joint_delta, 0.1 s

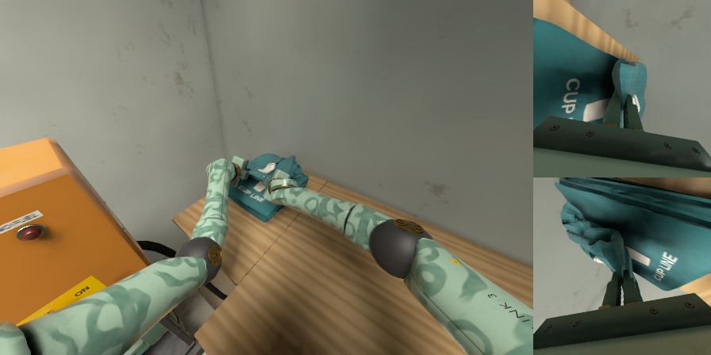R joints 77 -6 -91 46 30 -41 22, 709 96 130, 80 31 -51, -59 36 -72, 6. L joints 55 -13 28 58 17 -57 -122, 765 208 129, 82 -18 -55, 49 -29 82, 7. Torso joints 319. Base. Head 10 38. Camera 159 15 587, 78 14 -62, 17 -99 0

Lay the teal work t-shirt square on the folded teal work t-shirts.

R488490508509531467505494 L475505487534505453522499 B500500500
